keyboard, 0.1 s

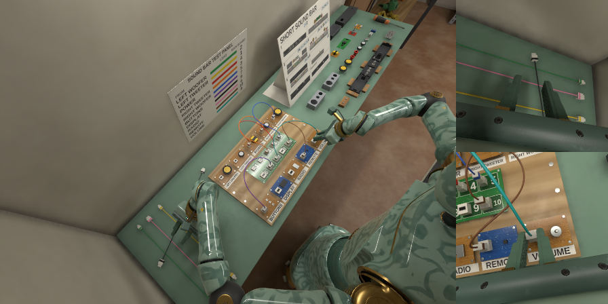R 354 803 513, -39 86 32, 64 1 77, 17. L -221 768 95, -53 67 -52, -78 -14 61, 35. Base. Camera 869, -6 87 49, 100 6 0

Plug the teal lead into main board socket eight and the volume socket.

R> x17 L> a11 f9 s9 k2 q2
